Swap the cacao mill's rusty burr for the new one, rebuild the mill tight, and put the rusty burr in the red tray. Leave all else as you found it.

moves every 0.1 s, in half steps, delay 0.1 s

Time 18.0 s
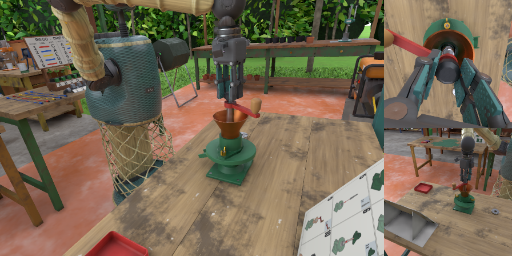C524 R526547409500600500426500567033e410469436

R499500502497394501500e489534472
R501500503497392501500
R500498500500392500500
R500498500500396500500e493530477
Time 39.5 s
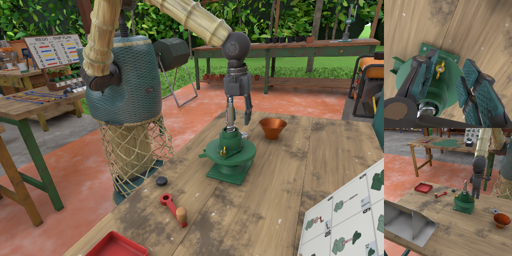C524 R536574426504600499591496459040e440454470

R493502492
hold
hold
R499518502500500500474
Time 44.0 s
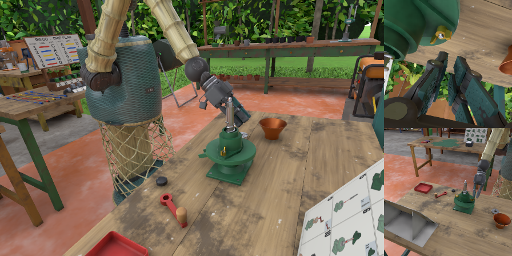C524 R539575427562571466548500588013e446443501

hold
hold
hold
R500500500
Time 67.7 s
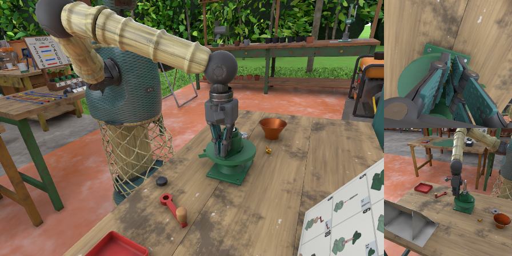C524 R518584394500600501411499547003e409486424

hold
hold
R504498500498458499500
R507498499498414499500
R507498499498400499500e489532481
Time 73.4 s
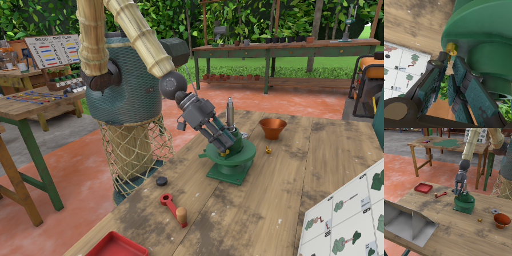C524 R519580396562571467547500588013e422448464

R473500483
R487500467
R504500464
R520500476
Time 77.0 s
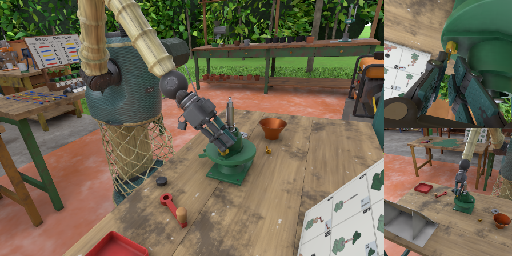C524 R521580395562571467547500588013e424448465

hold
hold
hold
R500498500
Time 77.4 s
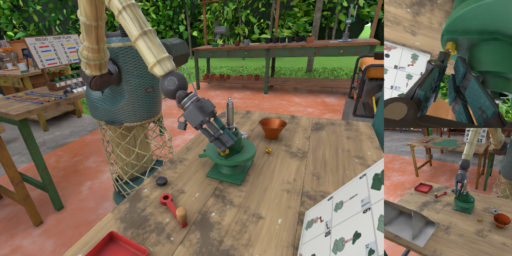C524 R521580395562571467547500588013e424448465

R498498499
hold
hold
hold
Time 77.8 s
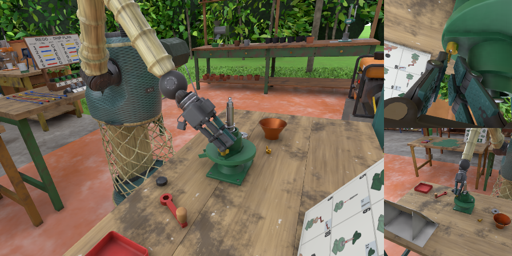C524 R521580395562571467547500588013e423448464

R487500505
R471500504
R469498492
R475500477
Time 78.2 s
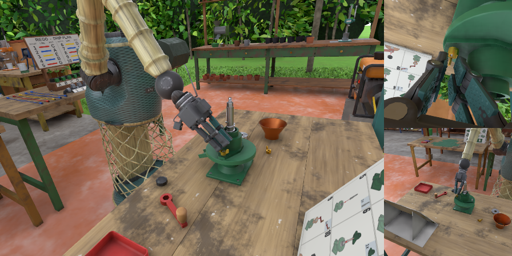C524 R517580395562571467547500588013e422447465

R494500466
R509500467
R524500483
R533500500
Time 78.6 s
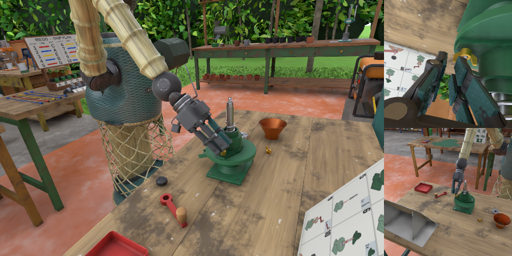C524 R517580390563571467547499588015e416449458

R535502515497502501500
R533502524
R514502522
R489502515
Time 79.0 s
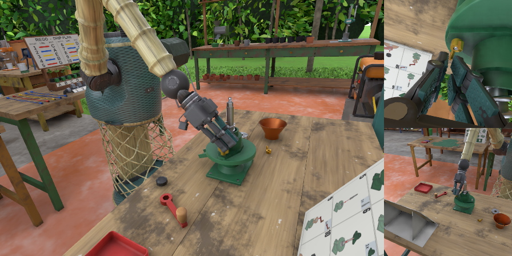C524 R523580394562571466548500588012e422449462

R471500510
R465498508
R470498492
R476500475
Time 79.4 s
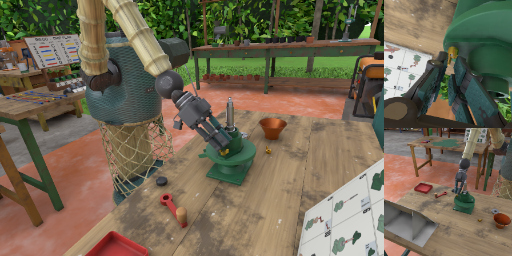C524 R517580396562571466548500588013e422447466

R492500465
R509500467
R526500483
R538502505
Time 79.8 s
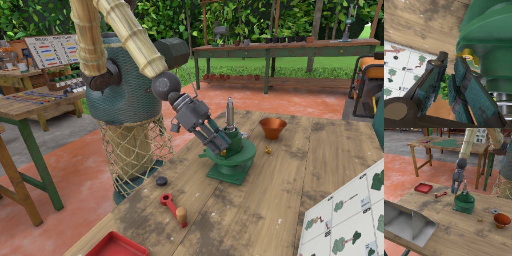C524 R517579390562571466548500588013e417449459

R539502521
R534502527
R511502523
R486502515
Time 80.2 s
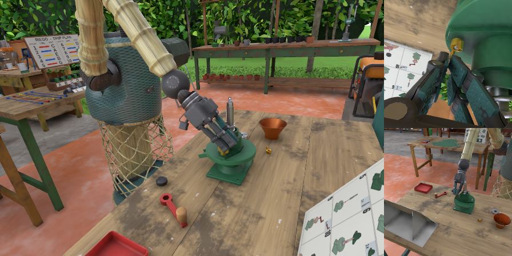C524 R523579394562571466548500588011e422449462

R471500510
R466498506
R470498492
R478500476
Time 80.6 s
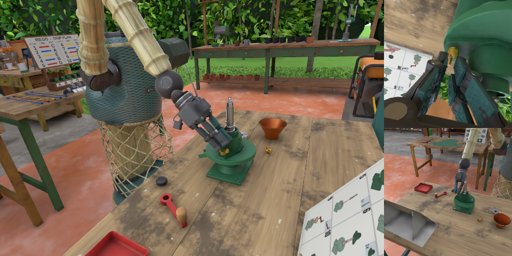C524 R517579395562571466548500588013e422447466

R494500466
R509500467
R524500483
R531500499
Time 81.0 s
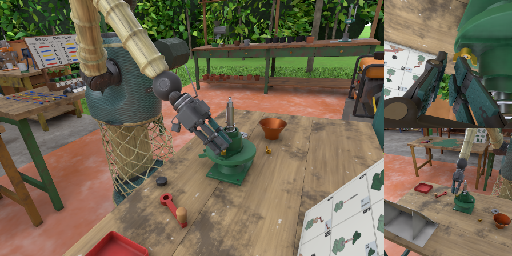C524 R517579390562571467547500588015e416449459

R535502515
R534502525
R514502522
R487502514e513490524
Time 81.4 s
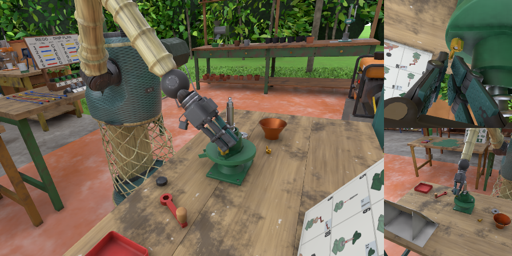C524 R523579394562571466548500588012e421449461

R469498509e498486519
R467498509e490488511
R472500493e479496492
R478500476e468504474
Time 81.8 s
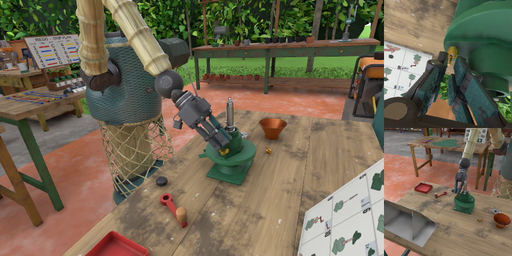C524 R517579396562571466548500588013e422447466

R492498465e469512463
R509500467e481518462
R526500483e504516482
R536502504e530508508
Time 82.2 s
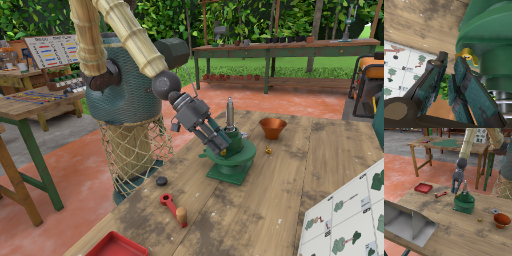C524 R517579389562571466548500588013e416449459

R539502521e543502525
R534502527e545496535
R511502523e530492530
R489502515e510490520
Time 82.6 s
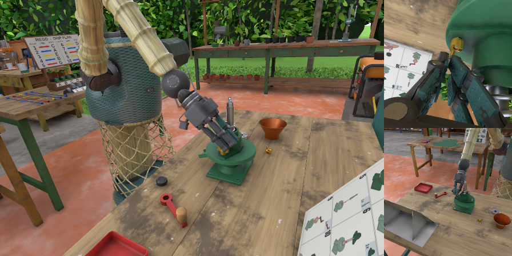C524 R523579394562571466548500588011e421449462

R486500507e499494511
R494498504e498498504
R500500500e498498499
Re501500498
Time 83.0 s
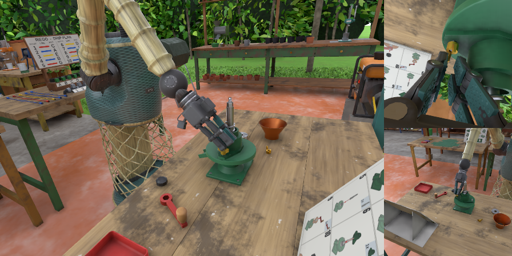C524 R521579395562571466548500588013e423448465

hold
hold
R487500505
R472498507
R469498492
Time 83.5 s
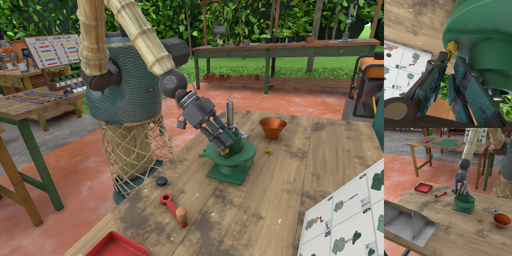C524 R520579395562571466548500588013e422447465

R475498477
R494500466
R509500467
R526500483
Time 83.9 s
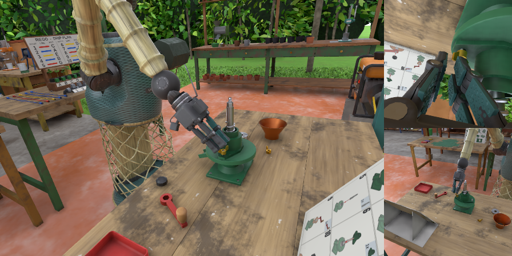C524 R516579392562571466547500588014e417448461

R536502504
R535502519
R528500525
R516502517
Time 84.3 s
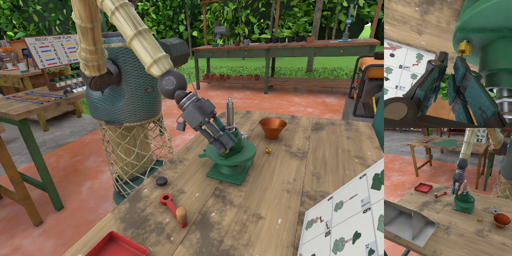C524 R521579391562571466548500588012e419450460

R507502508
R500486500
R497472496502500501500
R495474497506500510500
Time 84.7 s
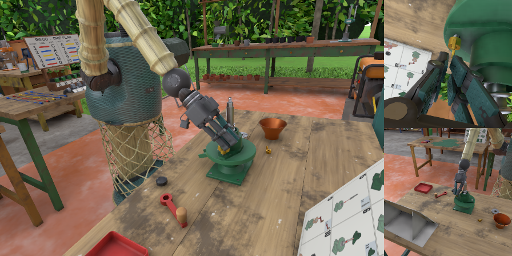C524 R523578393562571466548500588012e421449462

R494486499510500520500
R493490497511500523500e425536424
R493490497513500524500e449534445
R491490500516500527500e478528463
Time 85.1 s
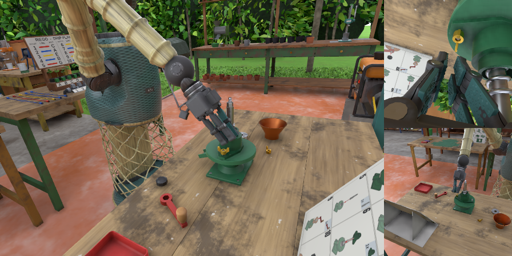C524 R522574393552580471548501588013e405453449

R488494506521500539500e517522484
R488498507529500551500e565516509
R491502514531500555523e592518520
R496502518528500549500e587526513
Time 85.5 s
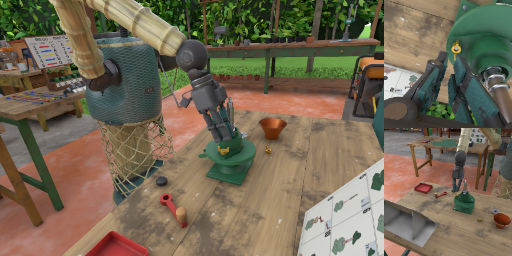C524 R519573393526595485548500588013e409457446

R496502513520500536500
R497502505508500520500
hold
hold
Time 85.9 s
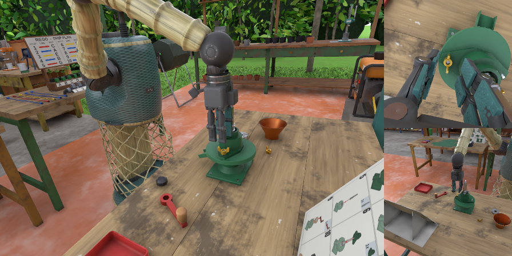C524 R517573396500600500548500588036e422462447

R501498503500500500500
R500500500
hold
hold
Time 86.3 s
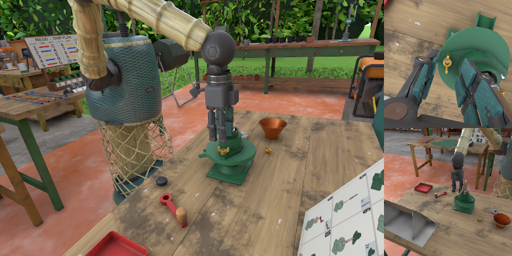C524 R518573396500600500548500588036e422462447

R502498501500500500478
hold
R500500500
hold
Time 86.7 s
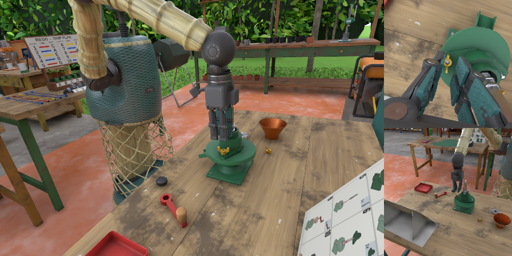C524 R518573396500600500548500588014e422462447

R499502502500498500500
R500516500500484500500
R498534499500468500500
R498544499500470500500
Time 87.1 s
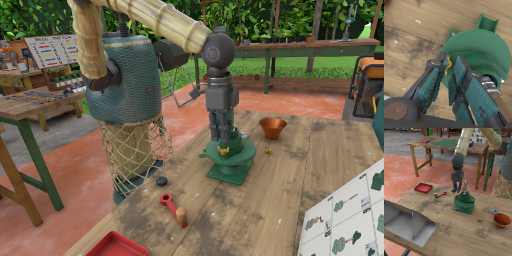C524 R518575396500600500540500592014e422463446

R498542499500484500486
R500524500
hold
hold
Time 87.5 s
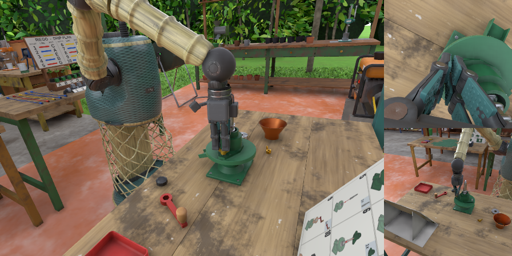C524 R517582396500600500530500596003e423467443

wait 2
R500500500
R500494500
R500490500
R500486500
R500488500
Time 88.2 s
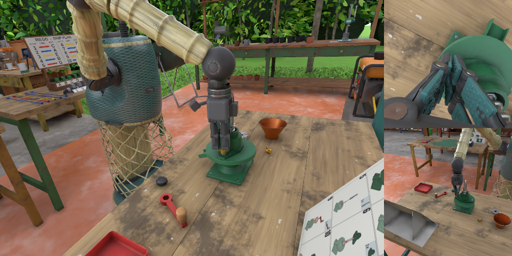C524 R517581396500600500530500595003e422467443

hold
hold
hold
R499482502500498500500
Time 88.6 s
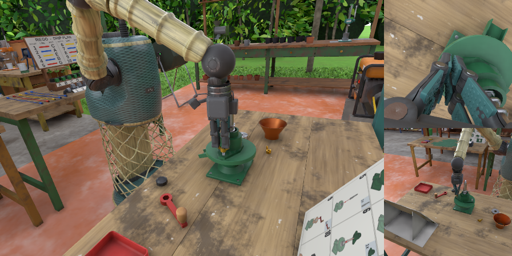C524 R517580395500600500530500595003e422466444

R496464503500492500500
R486464502500470500500
R474478503500446500500e451500477
R461500503500422500500e436512463
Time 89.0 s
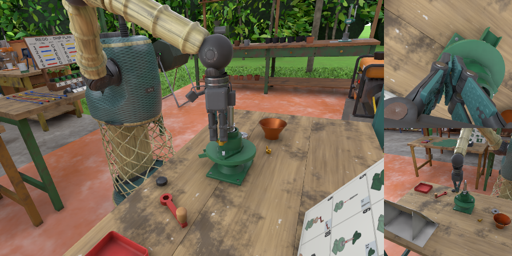C524 R514574396500600500507500600003e415464442

R452516504500406500500e429520455
R449526504500400500500e429528453
R449532504500396500500e432534452
R449544504500396500500e435542451
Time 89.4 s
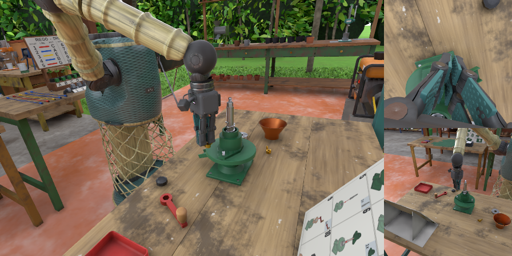C524 R505578397500600500445500583003e404468434

R451558505500398500500e440548454
R452574504499402502500e448556455
R454582503499408502500e456560457
R464576505500428500500
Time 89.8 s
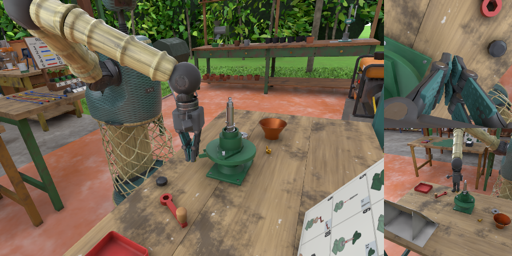C524 R494592397500600500402500521003e390478424

R478562505500452500500
R489546504500474500500
R495536502500490500500
R498518499500496500500
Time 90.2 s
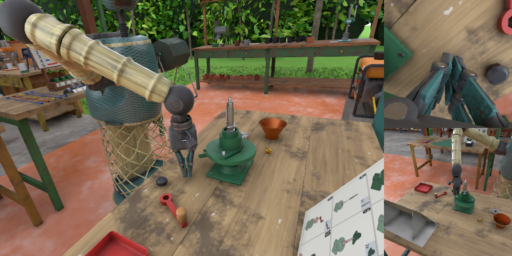C524 R489605398500600500401500489003e386487419

R500504500
hold
hold
hold
hold
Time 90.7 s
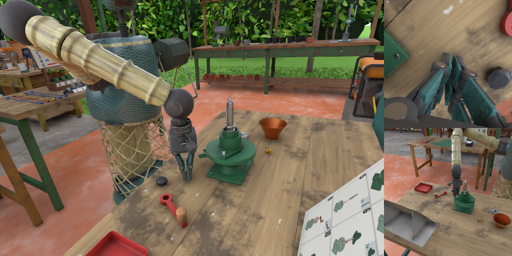C524 R489607398500600500401500488003e387488418

R501500503500500500510
R501500503500500500507
hold
R500498500
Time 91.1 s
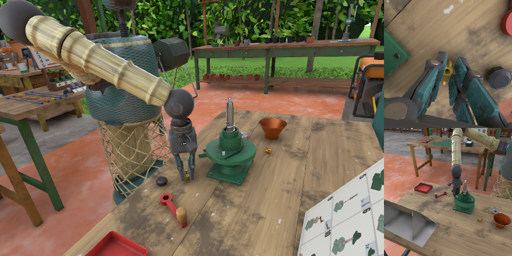C524 R489607398500600500401500488013e387488418

hold
hold
hold
R501480503
R503456504498498499540
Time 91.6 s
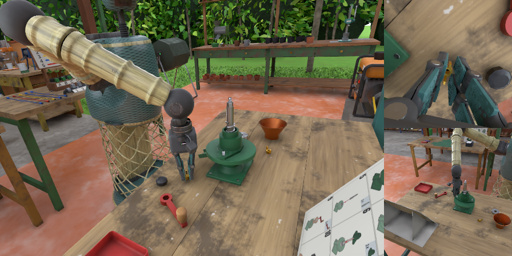C524 R489607398500600500401500488013e387488418

R506428510490490497540e482464518
R512410521479480497540e482446529
R525400536466466493540e484426543
R537404549453452486540e486416553
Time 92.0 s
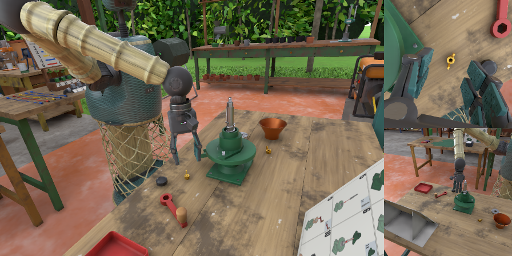C524 R491590401503599489403501477059e383480422

R546426548448446479500e487428549
R553452538451448472500e496436549
R552470530457448470500e498454537
R551478522465454470500e486490507
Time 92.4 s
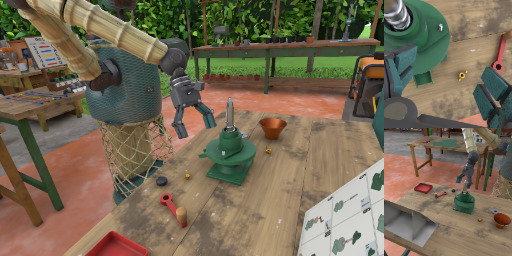C524 R502576410530586460420501441095e381464433

R551482518471458468500e474526476
R549486513473460469500e463556456
R547488509477464469500
R539490506484470473500
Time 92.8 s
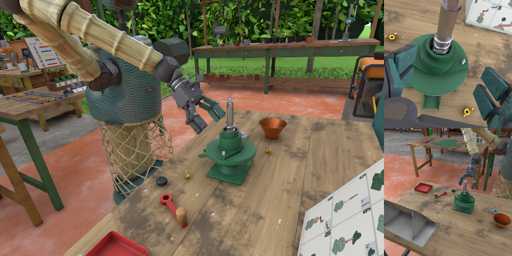C524 R513571414561567457443499418095e377467431

R521494501491482482500
hold
hold
hold
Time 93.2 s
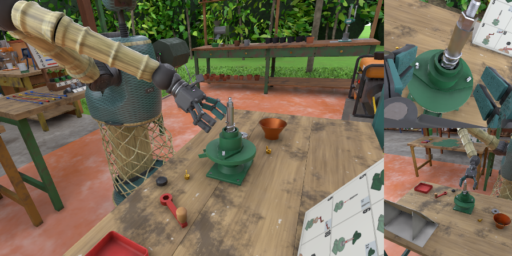C524 R517570415572557461452500412095e372477424

R501502498
hold
R501502498
hold
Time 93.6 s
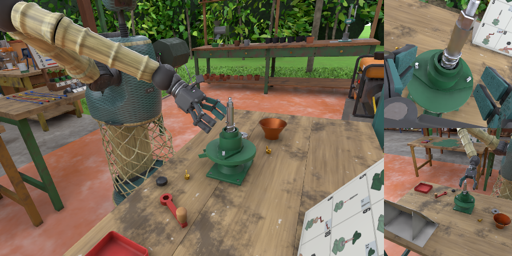C524 R517571414572557461452500412095e372478423

R501500498
hold
hold
R513512495500498500500
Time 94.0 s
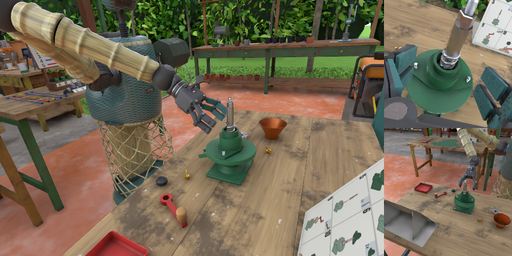C524 R517571414572557461452500412095e372478423

R528526487
R538536481
R538538481
R534532485
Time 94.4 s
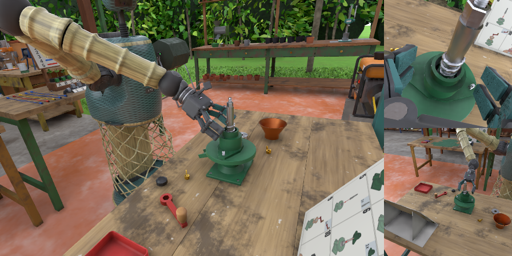C524 R523577411572558461453500412095e378481421

R528524487
R515512492
hold
hold
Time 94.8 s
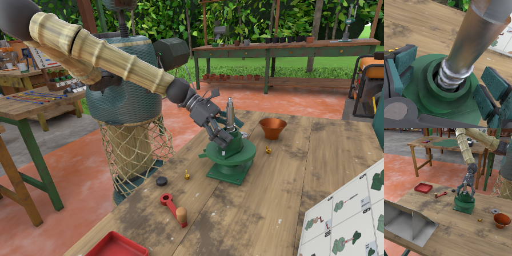C524 R528582408572557461453500412095e384485420

R499498502500500500460
R502500501500500500460
R502500501500500500460
R500500500500500500460
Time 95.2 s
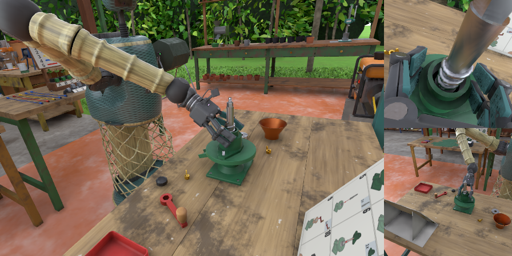C524 R528581408572557461453500412071e384485419

R499500502500500500490
R499500502500500500490
R499500502500500500490
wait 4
R499478502
R499456502e490468515
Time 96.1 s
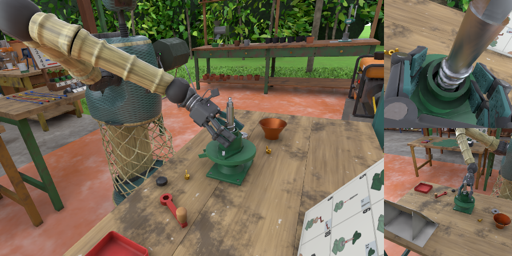C524 R528581408572557461453500412071e384485419

R501424503e488446530
R500402504e486430542
R500394504
R499396502
